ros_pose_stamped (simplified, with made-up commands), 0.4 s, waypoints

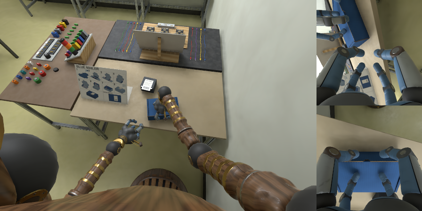R 613 58 95, 2 0 -100, 52 86 1, 89, tips 0 -51 179, 51 0 179, 1 57 180, -57 0 180. L 479 232 92, 77 -22 -60, -62 -49 -61, 43, tips 0 31 179, 31 0 179, 0 -31 179, -31 0 179. Base. Camera 99 13 1111, 49 8 -87, 16 -99 0
right_pose: {position: {x: 0.6132, y: 0.0579, z: 0.0952}, orientation: {x: 0.268, y: 0.963, z: 0.005, w: 0.007}}
right_gripper: {position: 0.0888}
right_thumb: {thumb_x: 0.0000, thumb_y: -0.0512, thumb_z: 0.1787}
right_index: {index_x: 0.0512, index_y: 0.0003, index_z: 0.1787}
right_middle: {middle_x: 0.0006, middle_y: 0.0572, middle_z: 0.1798}
right_ring: {ring_x: -0.0573, ring_y: -0.0003, ring_z: 0.1798}
left_pose: {position: {x: 0.4785, y: 0.2325, z: 0.0925}, orientation: {x: -0.750, y: 0.489, z: -0.427, w: 0.129}}
left_gripper: {position: 0.0429}
left_thumb: {thumb_x: 0.0000, thumb_y: 0.0314, thumb_z: 0.1789}
left_index: {index_x: 0.0311, index_y: -0.0002, index_z: 0.1786}
left_middle: {middle_x: 0.0005, middle_y: -0.0312, middle_z: 0.1793}
left_ring: {ring_x: -0.0312, ring_y: -0.0002, ring_z: 0.1789}
base: {forward: 0.0000, left: 0.0000, turn_left: 0.000}

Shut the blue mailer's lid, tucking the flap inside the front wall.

right_pose: {position: {x: 0.6124, y: 0.0579, z: 0.0927}, orientation: {x: 0.267, y: 0.964, z: 0.002, w: 0.004}}
right_gripper: {position: 0.0846}
right_index: {index_x: 0.0509, index_y: 0.0003, index_z: 0.1786}
right_middle: {middle_x: -0.0001, middle_y: 0.0522, middle_z: 0.1797}
right_ring: {ring_x: -0.0498, ring_y: -0.0003, ring_z: 0.1787}
left_pose: {position: {x: 0.4786, y: 0.2323, z: 0.0923}, orientation: {x: -0.750, y: 0.489, z: -0.426, w: 0.129}}
left_gripper: {position: 0.0427}
left_thumb: {thumb_x: 0.0000, thumb_y: 0.0318, thumb_z: 0.1785}
left_index: {index_x: 0.0311, index_y: -0.0002, index_z: 0.1794}
left_middle: {middle_x: -0.0003, middle_y: -0.0318, middle_z: 0.1792}
left_ring: {ring_x: -0.0311, ring_y: -0.0002, ring_z: 0.1789}
base: {forward: 0.0000, left: 0.0002, turn_left: 0.000}
